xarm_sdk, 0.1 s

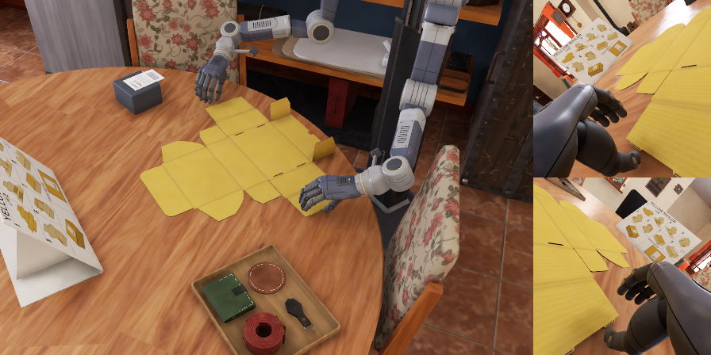R 526 -267 34, 34 25 -90, 73 53 43, 51, tips 15 14 124, 21 79 125, 4 80 125, -12 80 122, -28 82 109. L 527 309 34, 34 -25 -91, -73 53 -42, 50, tips 15 -14 125, 21 -80 125, 4 -80 125, -12 -80 122, -28 -82 109. Base. Camera 1182 1053 1038, -41 -61 -68, -84 54 2
right.set_servo_cartesian([525.8, -267.0, 33.7, 154.8, -0.2, 125.9])
right.set_gripper_position(448)
right.move_thumb(14.8, 13.9, 124.0)
right.move_index(20.9, 79.4, 125.2)
right.move_middle(4.2, 79.6, 125.1)
right.move_ring(-12.3, 80.2, 121.6)
right.move_little(-27.8, 81.9, 109.3)
left.set_servo_cartesian([527.1, 308.9, 34.1, -155.0, -0.3, -126.1])
left.set_gripper_position(445)
left.move_thumb(15.1, -14.4, 124.8)
left.move_index(20.8, -79.5, 125.2)
left.move_middle(4.3, -79.8, 125.3)
left.move_ring(-12.3, -80.4, 121.5)
left.move_little(-27.8, -81.9, 109.3)
base.move(0.0, 0.0, 0.0)

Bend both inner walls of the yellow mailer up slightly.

right.set_servo_cartesian([526.5, -267.1, 27.7, 154.9, 0.0, 125.9])
right.move_thumb(14.6, 13.7, 123.9)
right.move_index(20.8, 78.8, 125.2)
right.move_middle(4.2, 79.7, 125.0)
right.move_ring(-12.2, 80.3, 121.6)
right.move_little(-27.7, 81.7, 109.3)
left.set_servo_cartesian([527.0, 309.0, 27.6, -155.2, -0.1, -126.1])
left.move_thumb(15.1, -14.6, 124.7)
left.move_index(20.8, -79.0, 125.2)
left.move_middle(4.4, -79.9, 125.2)
left.move_ring(-12.3, -80.2, 121.6)
left.move_little(-27.7, -81.7, 109.3)
base.move(-0.1, 0.1, 0.0)
